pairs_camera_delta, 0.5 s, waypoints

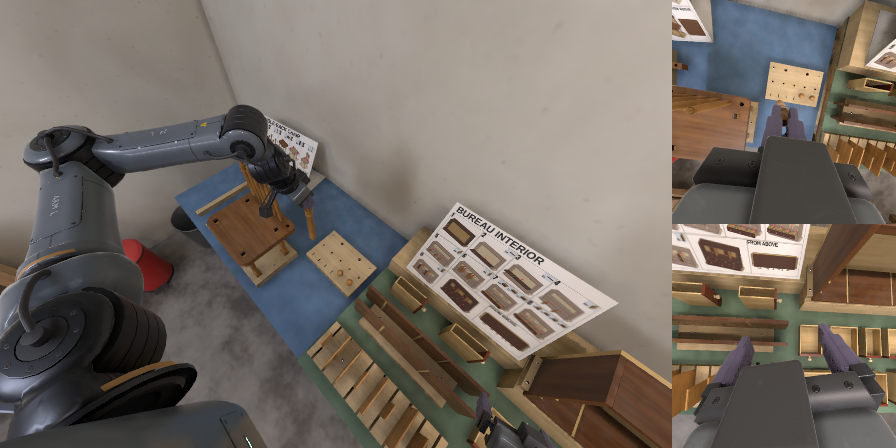R 352 395 470, 45 10 89, 81 38 -45, 94. L -83 -64 676, 27 29 92, 70 60 -39, 11. Base. Head 46 57. Camera 995, 0 -54 -84

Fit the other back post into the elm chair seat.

R: position x=+0 y=+0 z=+0 rotation rx=+0.0 ry=+0.1 rz=+0.0 | L: position x=-93 y=-51 z=+37 rotation rx=+0.1 ry=+0.0 rz=-0.1 grip=-11 | base forward=+0 left=+0 turn_left=+0.0 | head pan=+0.1 tilt=+0.0
